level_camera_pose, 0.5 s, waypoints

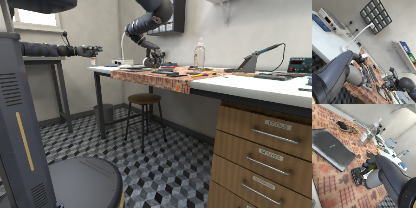R -5 38 984, 16 99 1, 99 -16 -2, 23, tips 15 28 124, 23 66 126, 6 65 125, -10 41 67, -21 39 60. L -383 -48 1109, 97 0 -24, -24 0 -97, 35, tips 15 -22 124, 24 -72 125, 6 -72 125, -10 -40 66, -22 -39 59. Base. Camera 856, 0 29 96, 100 0 0
R499510496516599501599484498023t500500500i500500500m500500500r500500500l500500500 L404488527597500476476500403035t500500500i500500500m500500500r500500500l500500500 B500500500

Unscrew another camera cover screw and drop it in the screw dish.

R498511496516599501599484498012t500505500i500492500m501493500r500500499 L404488528597500476476500403035l500500499
